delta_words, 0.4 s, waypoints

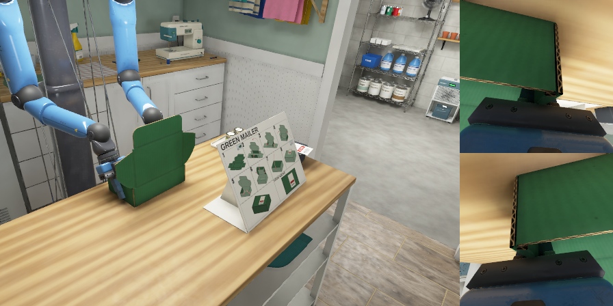R -312 683 904, 42 84 -35, 64 0 77, 13. L -169 683 1077, 42 84 -35, 64 0 77, 13. Base. Camera 711, 4 48 88, 100 -8 0

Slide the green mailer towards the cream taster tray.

R right 25 away 19 ccw 1 open 17 L right 23 down 1 away 18 ccw 1 open 17 B500500500
